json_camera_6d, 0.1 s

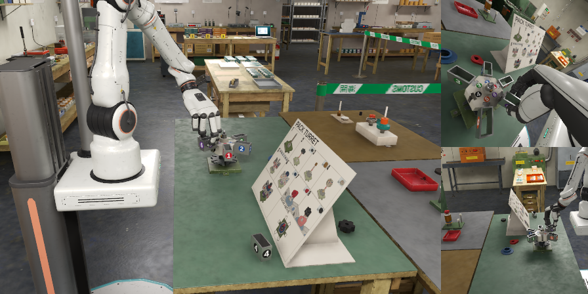R -50 -28 1358, 0 93 36, 61 29 -74, 23, tips 21 45 176, 33 89 178, 9 90 178, -14 60 80, -31 59 72. Base. Camera 1489, 1 -92 -38
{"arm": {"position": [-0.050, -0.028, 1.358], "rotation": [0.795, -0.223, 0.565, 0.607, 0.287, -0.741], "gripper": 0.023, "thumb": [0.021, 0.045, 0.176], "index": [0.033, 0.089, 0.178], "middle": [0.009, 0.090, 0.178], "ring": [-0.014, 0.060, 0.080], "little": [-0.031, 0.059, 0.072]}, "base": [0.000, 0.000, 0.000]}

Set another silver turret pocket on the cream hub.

{"arm": {"position": [-0.051, -0.023, 1.360], "rotation": [0.800, -0.220, 0.558, 0.600, 0.289, -0.746], "gripper": 0.008, "thumb": [0.025, 0.081, 0.162], "index": [0.031, 0.071, 0.172], "middle": [0.008, 0.072, 0.170], "ring": [-0.014, 0.061, 0.079], "little": [-0.030, 0.059, 0.072]}, "base": [0.000, 0.000, 0.000]}
